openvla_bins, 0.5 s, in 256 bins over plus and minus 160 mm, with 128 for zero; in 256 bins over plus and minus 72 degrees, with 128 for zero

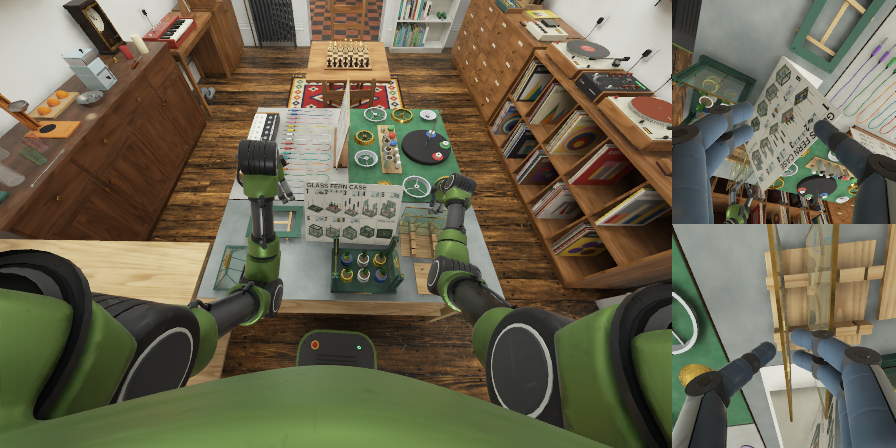R 421 -72 978, 0 51 86, -11 85 -51, 14, tips 0 -16 145, 12 15 146, -12 15 147. L -162 -112 713, 13 40 91, -38 -83 41, 55, tips 0 36 145, 12 -36 147, -12 -36 146. Base. Camera 986, 0 -51 -86

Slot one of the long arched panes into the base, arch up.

128 131 134 128 128 128 26 128 130 128 128 126 128 128 126 128 128 128 128 128 128 128 112 128 128 128 128 128 128 128 128 128 128 128 128
